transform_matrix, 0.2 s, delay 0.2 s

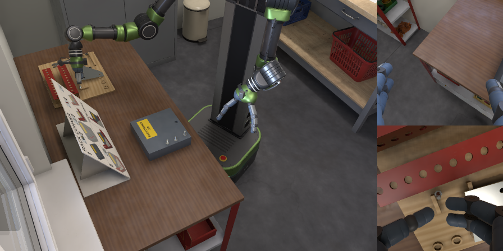R 647 -462 62, 1 -9 -100, -62 -78 6, 14, tips 0 -16 129, 12 15 131, -12 15 131. L 511 337 214, 62 16 -77, 12 -99 -11, 126, tips 0 75 145, 12 -74 147, -12 -74 147. Base. Camera 1387 736 1229, -54 -39 -74, -62 78 4
right matrix: 0.785 -0.620 0.011 0.647 -0.617 -0.782 -0.087 -0.462 0.062 0.062 -0.996 0.062; gripper: 0.014; thumb: 0.000 -0.016 0.129; index: 0.012 0.015 0.131; middle: -0.012 0.015 0.131
left matrix: 0.773 0.123 0.622 0.511 0.027 -0.986 0.162 0.337 0.634 -0.108 -0.766 0.214; gripper: 0.126; thumb: 0.000 0.075 0.145; index: 0.012 -0.074 0.147; middle: -0.012 -0.074 0.147
base: 0.000 0.000 0.000

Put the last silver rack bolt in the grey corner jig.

right matrix: 0.785 -0.620 0.010 0.646 -0.617 -0.782 -0.088 -0.463 0.063 0.063 -0.996 0.045; thumb: 0.000 -0.017 0.129; middle: -0.012 0.014 0.131
left matrix: 0.773 0.123 0.623 0.511 0.028 -0.987 0.161 0.337 0.634 -0.107 -0.766 0.214
